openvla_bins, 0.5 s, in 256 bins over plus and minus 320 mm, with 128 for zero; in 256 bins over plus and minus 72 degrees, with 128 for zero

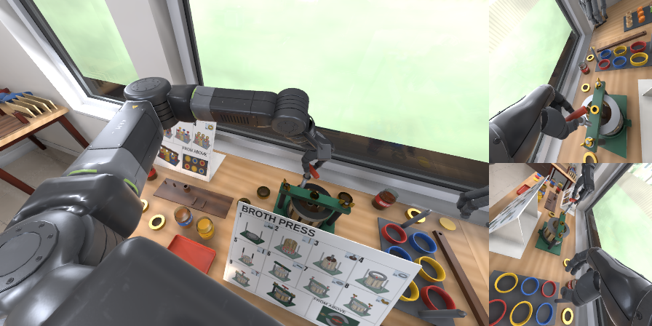R 553 129 410, 0 66 75, -77 -48 42, 31, tips 15 23 124, 23 69 125, 7 70 125, -10 40 66, -21 39 59. L 195 14 511, 0 67 74, -94 25 -22, 4, tips 15 -33 124, 16 -59 125, 6 -45 63, -10 -43 56, -22 -42 51. Base. Head 27 48. Camera 686, 0 -67 -75

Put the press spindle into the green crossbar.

128 128 128 128 128 128 82 128 128 128 128 128 128 128 128 128 128 128 128 128 128 128 142 136 132 128 124 124 0 128 128 128 128 128 128 128 128 128 128 128 128 128 128 128 128 128 128 128 128
